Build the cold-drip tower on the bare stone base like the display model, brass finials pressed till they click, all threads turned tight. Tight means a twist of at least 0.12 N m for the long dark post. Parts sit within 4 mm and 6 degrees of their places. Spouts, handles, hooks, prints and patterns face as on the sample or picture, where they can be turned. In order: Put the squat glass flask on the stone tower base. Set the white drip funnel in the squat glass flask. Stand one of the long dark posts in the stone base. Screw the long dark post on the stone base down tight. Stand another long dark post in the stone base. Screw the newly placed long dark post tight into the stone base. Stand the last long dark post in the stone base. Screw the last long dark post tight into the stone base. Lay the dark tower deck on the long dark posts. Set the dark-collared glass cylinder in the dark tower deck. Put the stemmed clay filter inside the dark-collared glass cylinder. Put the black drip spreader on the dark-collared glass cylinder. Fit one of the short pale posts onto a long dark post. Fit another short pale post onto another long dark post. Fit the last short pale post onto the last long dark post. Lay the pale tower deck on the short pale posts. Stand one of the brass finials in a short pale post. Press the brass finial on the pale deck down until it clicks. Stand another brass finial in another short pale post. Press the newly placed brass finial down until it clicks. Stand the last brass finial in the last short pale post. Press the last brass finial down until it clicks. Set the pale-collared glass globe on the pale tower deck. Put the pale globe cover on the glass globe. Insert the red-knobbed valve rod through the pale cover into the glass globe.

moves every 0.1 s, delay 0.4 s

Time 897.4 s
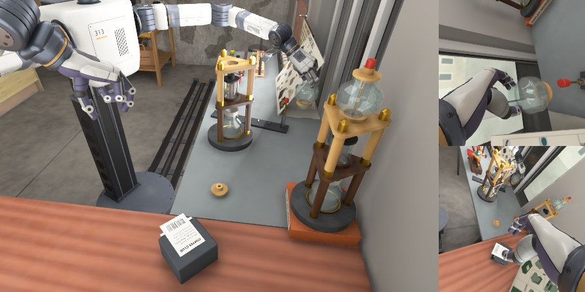C537 R445572377500600500580500560045t515516624i524577626m506577625r490540566l479539559e358557385 L593613513554582520466500594048t515487625i524423626m506424625r490458557l478459552e505565587

L462454501500504501500e489484520
L460454502500504500500
L459454502500504500500
L458456500500503501500
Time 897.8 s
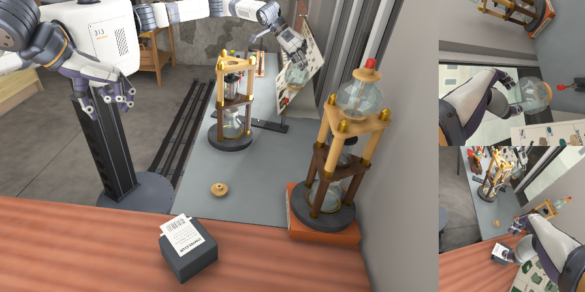C537 R444572377500600500580500560045t515516624i524577626m506577625r490540566l479539559e358557385 L578594513555582517470500595048t515487625i524423626m506424625r490457556l478458551e502559596

L458457498500503501500
L457458496500504501500
L456461493500504501500
L455463490500503500500e497482497
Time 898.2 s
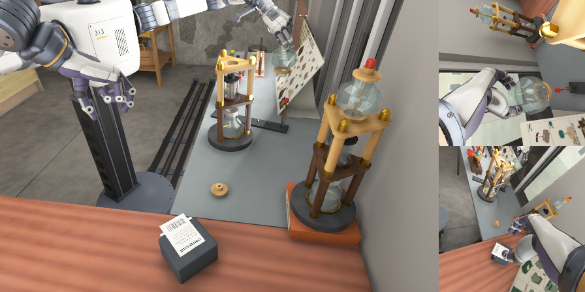C537 R444571377500600500580500560045t515516624i524577626m506577625r490540566l479539559e358557385 L562576514556582514475500597048t515487625i524423626m506424625r490457556l478458551e498554603

L453464486500503500500
L452468482501504500500t499480497m500510498
L452473478501504501500
L453481475500504501500
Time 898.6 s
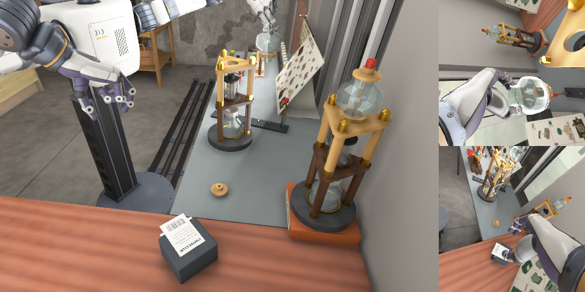C537 R444572377500600500580500560045t515516624i524577626m506577625r490540566l479539559e358557385 L545561511556582512479500598048t515487625i524423626m506424625r490457556l478458551e496549604

L457491474500503501500e502481482
L466504478500503500500
L477517484500503500500
L488522491
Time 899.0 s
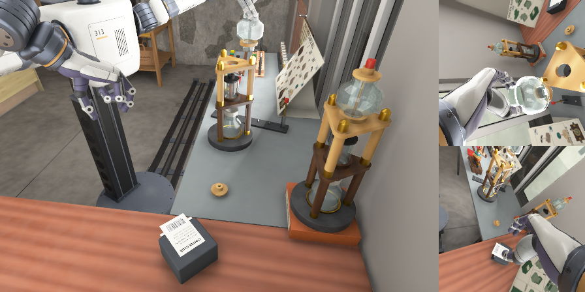C537 R444572377500600500580500560045t515516624i524577626m506577625r490540566l479539559e358557385 L523550502557582509485500599048t514486625i524423626m507424625r490457556l478458551e497541598

L496519497
L500512500
Lt501480496i499510498m499510497
hold
